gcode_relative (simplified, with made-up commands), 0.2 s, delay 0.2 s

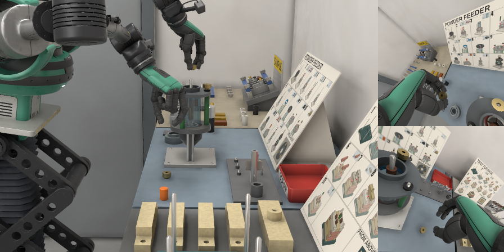R 403 -122 151, -1 0 -100, 95 -30 -1, 23, tips 15 28 124, 24 66 125, 7 66 125, -10 40 66, -21 39 59. L 464 127 251, 0 1 -100, -61 -79 -1, 13, tips 15 -32 124, 23 -60 125, 6 -61 125, -10 -42 56, -22 -41 51. Base. Camera 455 -1383 475, 0 97 -26, 100 0 1

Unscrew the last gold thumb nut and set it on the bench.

T1 G91 G1 X7.2 Y10.6 Z27.8 A-0.1 B0.0 C-8.2 S23.3
T2 G91 G1 X5.3 Y14.5 Z-26.5 A0.0 B0.0 C-8.4 S0.0
